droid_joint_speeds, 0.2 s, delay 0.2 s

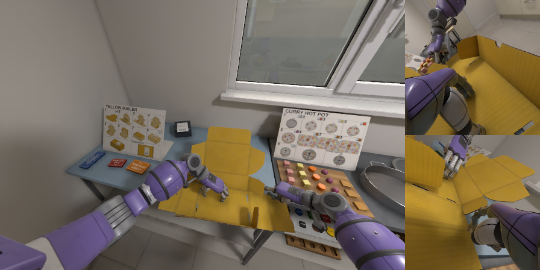R joints 40 36 -28 69 90 -46 -77, 532 -225 790, 26 14 -95, 50 83 26, 0, tips 33 78 94, 29 110 121, 5 40 64, -10 37 59. L joints 50 20 -40 74 68 -72 -66, 464 48 797, 0 -1 -100, 0 100 -1, 63, tips 14 -6 124, 21 -84 125, 4 -84 125, -12 -86 122. Torso joints 488. Base. Camera 138 21 1395, 78 19 -60, 24 -97 0

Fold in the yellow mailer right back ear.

[0.38, -0.19, 0.00, -0.80, 0.39, -0.78, -0.29, 1.00, 0.000, 0.000, 0.000, 0.000, 0.000, 0.000, 0.000, 0.000, 0.000, 0.000, 0.000, 0.000, 0.00, 0.00, 0.00, 0.01, 0.00, 0.00, 0.00, 0.36, 0.000, 0.000, 0.000, 0.000, 0.000, 0.000, 0.000, 0.000, 0.000, 0.000, 0.000, 0.000, 0.000, 0.000, 0.000, 0.00]
